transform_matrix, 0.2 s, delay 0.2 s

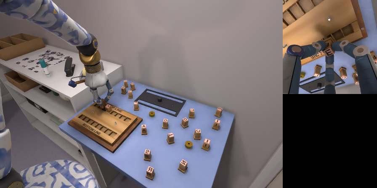R 466 216 78, 0 0 -100, 86 51 -1, 16, tips 0 -17 146, 12 6 145, -15 8 146. Base. Camera 131 -263 510, 64 49 -60, 57 -82 -6
matrix: -0.511 0.859 -0.005 0.466 0.859 0.511 -0.005 0.216 -0.002 -0.007 -1.000 0.078; gripper: 0.016; thumb: 0.000 -0.017 0.146; index: 0.012 0.006 0.145; middle: -0.015 0.008 0.146
base: 0.000 0.000 0.000

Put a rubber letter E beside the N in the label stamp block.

matrix: -0.521 0.853 -0.004 0.468 0.853 0.521 -0.004 0.214 -0.001 -0.005 -1.000 0.070; gripper: 0.000; thumb: 0.000 -0.012 0.144; index: 0.010 0.005 0.144; middle: -0.010 0.003 0.143
base: 0.000 0.000 0.001
